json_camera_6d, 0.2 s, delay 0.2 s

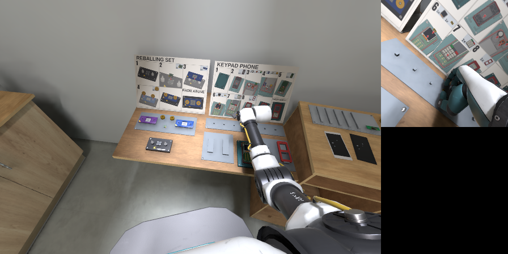R 285 -13 901, 0 63 78, 1 -78 63, 7, tips 18 31 106, 18 63 108, 6 43 74, -10 40 66, -22 39 60. Base. Camera 701, 0 -63 -78
{"arm": {"position": [0.285, -0.013, 0.901], "rotation": [-1.000, -0.005, 0.003, 0.006, -0.779, 0.627], "gripper": 0.007, "thumb": [0.018, 0.031, 0.106], "index": [0.018, 0.063, 0.108], "middle": [0.006, 0.043, 0.074], "ring": [-0.010, 0.040, 0.066], "little": [-0.022, 0.039, 0.060]}, "base": [0.000, 0.000, 0.000]}

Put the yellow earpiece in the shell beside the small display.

{"arm": {"position": [0.287, -0.013, 0.901], "rotation": [-0.987, 0.126, -0.102, -0.162, -0.772, 0.615], "gripper": 0.007, "thumb": [0.018, 0.031, 0.106], "index": [0.017, 0.062, 0.108], "middle": [0.006, 0.043, 0.074], "ring": [-0.010, 0.040, 0.066], "little": [-0.021, 0.039, 0.060]}, "base": [0.000, 0.000, 0.000]}
